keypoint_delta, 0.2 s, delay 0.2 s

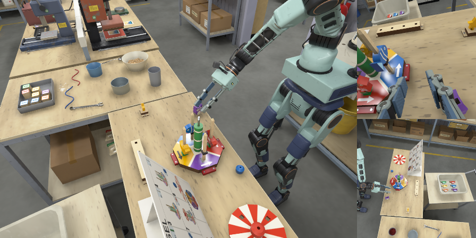R 83 634 765, -66 64 -40, -52 -1 85, 39. Base. Camera 743, -2 68 73, 100 3 0

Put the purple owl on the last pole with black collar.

R500527583522500480504501479 B500500500
